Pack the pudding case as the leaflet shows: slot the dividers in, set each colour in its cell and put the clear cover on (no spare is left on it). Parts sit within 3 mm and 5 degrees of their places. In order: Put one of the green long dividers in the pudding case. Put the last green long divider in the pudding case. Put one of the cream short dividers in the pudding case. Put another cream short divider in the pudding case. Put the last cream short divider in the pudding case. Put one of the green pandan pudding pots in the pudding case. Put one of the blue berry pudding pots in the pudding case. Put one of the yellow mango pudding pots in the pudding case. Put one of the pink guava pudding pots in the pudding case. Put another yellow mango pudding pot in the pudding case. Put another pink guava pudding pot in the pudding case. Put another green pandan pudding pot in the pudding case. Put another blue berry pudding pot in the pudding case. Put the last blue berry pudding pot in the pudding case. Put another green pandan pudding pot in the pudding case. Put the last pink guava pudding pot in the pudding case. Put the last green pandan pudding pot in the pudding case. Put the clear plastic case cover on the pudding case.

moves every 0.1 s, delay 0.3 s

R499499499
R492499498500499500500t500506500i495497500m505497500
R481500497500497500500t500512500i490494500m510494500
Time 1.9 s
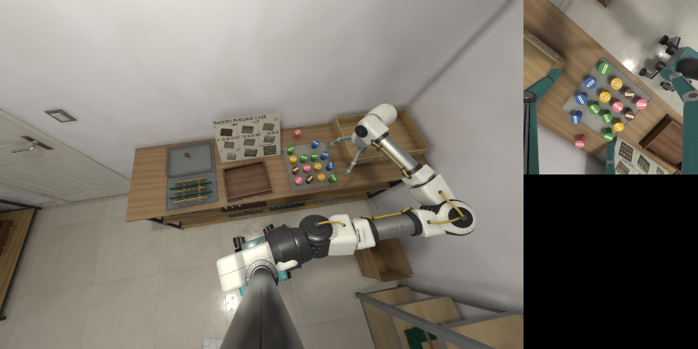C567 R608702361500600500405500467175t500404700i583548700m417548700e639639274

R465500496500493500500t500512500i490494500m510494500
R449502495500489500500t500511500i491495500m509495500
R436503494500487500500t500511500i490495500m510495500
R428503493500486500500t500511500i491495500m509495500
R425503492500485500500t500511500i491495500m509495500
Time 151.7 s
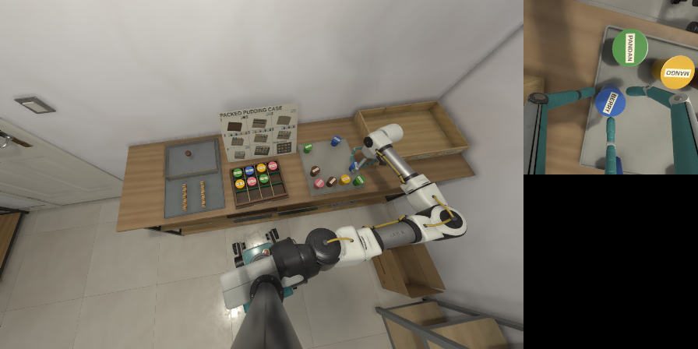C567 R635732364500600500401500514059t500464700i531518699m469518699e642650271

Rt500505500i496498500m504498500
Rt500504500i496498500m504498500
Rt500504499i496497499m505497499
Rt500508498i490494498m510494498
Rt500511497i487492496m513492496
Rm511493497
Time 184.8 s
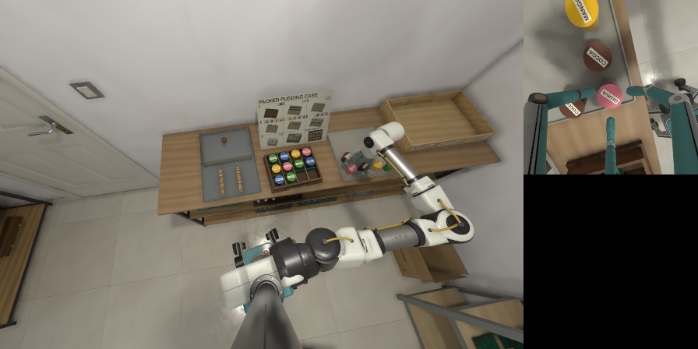C567 R630725359500600500439500420059t500464700i532518700m469518699e643647268

hold
hold
R499499500
hold
hold
R499498499
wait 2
R499506498
R499514498
R499519498
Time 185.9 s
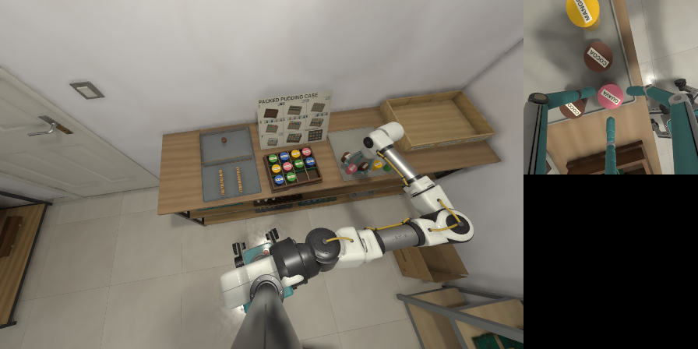C567 R630725360500600500440500420059t500464700i532518700m469518699e643647268

R499518499
R499512499501500500500
R500506499
hold
hold
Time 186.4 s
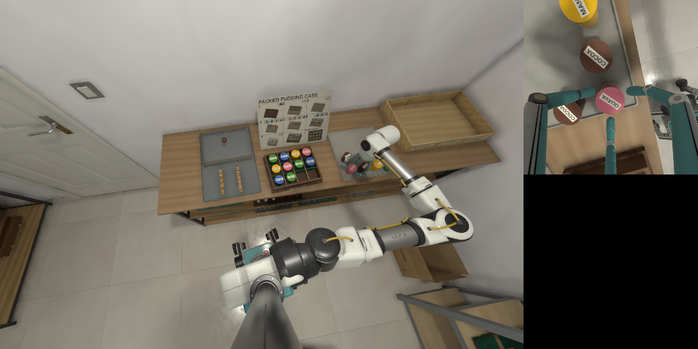C567 R629731359500600500440500420059t500464700i532518700m469518699e643647268

hold
Rt500503500i497498500m502499501
Rt500506500i495497500m504498501
Rt500506500i495497500m504498500
Rt500501499i499499499m501499499
Rt500506498i493496498m507496498
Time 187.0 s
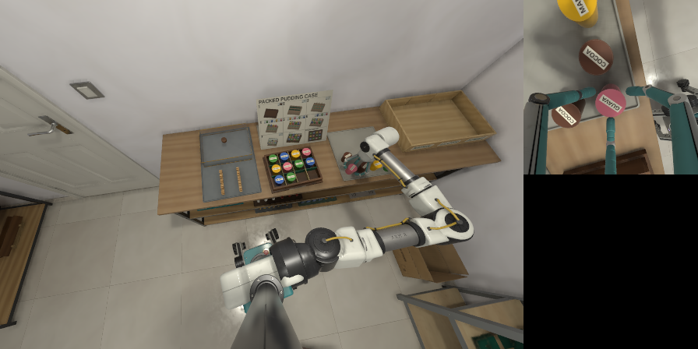C567 R630732360500600501440500420056t500466700i530517700m470517700e643647268

Rt500510498i488493497m512493497
Rt500512497i485492496m515492496
Rt500511498
R499497498t500510498m513492497
R499489498t500509498i487492497e500504502
R499479499t500508498i488493497m512493497e500503502
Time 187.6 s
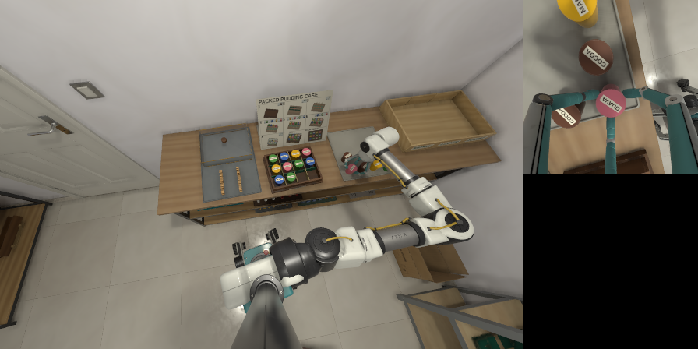C567 R630732360500600501439500420044t500473699i525514699m475515699e643647268

R498466499t500507498i489493497m511494497e500503502
R496458498499500500500t500507499i490494498m510494498e500502501
R493460498t500506499i491494498
R491469497i490494498
R492481497i491495498m509495498
